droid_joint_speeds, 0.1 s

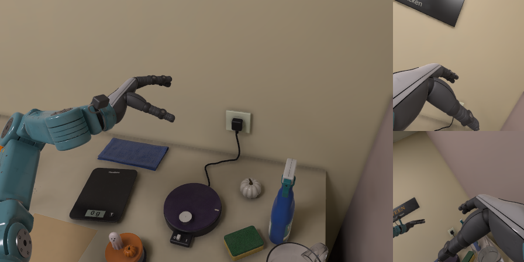R joints 37 30 -2 119 -75 53 -142, 440 -117 327, -25 97 -3, 90 24 37, 96, tips 15 -12 123, 21 106 124, 4 106 125. L joints 12 95 38 137 44 -92 134, 450 428 429, 94 -7 -34, -15 -96 -22, 96, tips 15 12 123, 21 -106 124, 4 -106 125. Torso joints 293. Camera 387 -160 803, 16 76 -63, 96 -26 -7

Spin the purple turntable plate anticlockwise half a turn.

[-0.01, 0.00, 0.01, 0.00, 0.01, 0.00, 0.00, 0.00, 0.000, 0.000, 0.000, 0.000, 0.000, 0.000, 0.000, 0.000, 0.000, -0.01, -0.62, -0.03, 0.06, -0.13, 0.07, -1.17, 0.00, 0.000, 0.000, 0.000, 0.000, 0.000, 0.000, 0.000, 0.000, 0.000, 0.000]
